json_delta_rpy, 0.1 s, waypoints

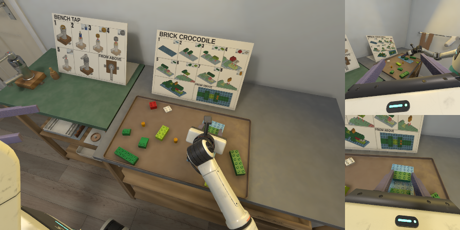R 646 -134 42, 77 3 -63, 4 -100 0, 62. L 288 335 264, 66 -75 -7, -71 -65 29, 128. Base. Camera 206 -178 692, 54 27 -80, 44 -90 -1

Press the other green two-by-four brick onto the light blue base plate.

{"right": {"position": {"x": 0.1, "y": -0.7, "z": -22.3}, "rotation": {"roll": -0.2, "pitch": 1.8, "yaw": 0.0}, "grip": 0.41}, "left": {"position": {"x": 0.5, "y": 0.0, "z": -0.2}}, "base": {"forward": 0.2, "left": 0.0, "turn_left": 0.0}}
